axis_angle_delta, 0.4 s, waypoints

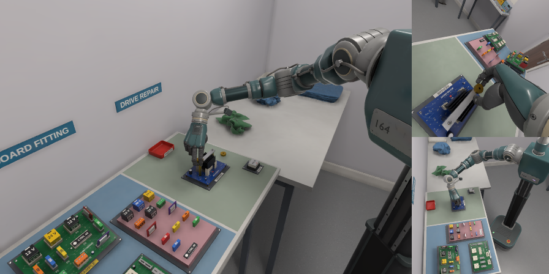R 374 -451 97, 0 -1 -100, 45 89 -1, 30, tips 14 25 124, 25 70 125, 6 70 125, -10 41 58, -22 40 52. Base. Camera 542 304 681, -21 -82 -53, -97 24 1

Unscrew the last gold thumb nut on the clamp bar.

position: 0.0 0.1 0.2; rotation: 0.01 -0.01 -1.00 48.5; gripper: 3.3; thumb: 0.2 -0.2 0.0; index: -0.1 0.1 0.0; middle: 0.0 0.1 0.0; ring: 0.0 -0.1 0.6; little: 0.0 -0.1 0.5
base: 0.0 0.0 0.0
